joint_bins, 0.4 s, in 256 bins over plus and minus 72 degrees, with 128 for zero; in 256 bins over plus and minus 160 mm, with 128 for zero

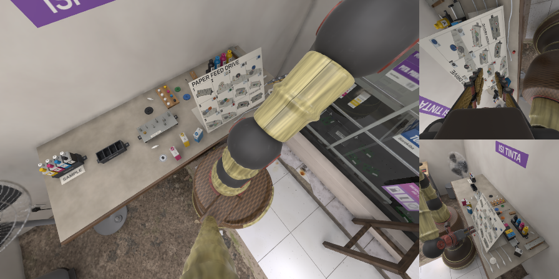R joints 98 3 28 97 38 85 -7, 132 -437 1092, 67 33 -66, -74 39 -55, 30. Torso joints 179. Base. Camera -3 121 1650, 28 -27 -92, -73 -69 -2

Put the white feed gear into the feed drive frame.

117 136 127 116 109 120 110 58 128 128 128 128
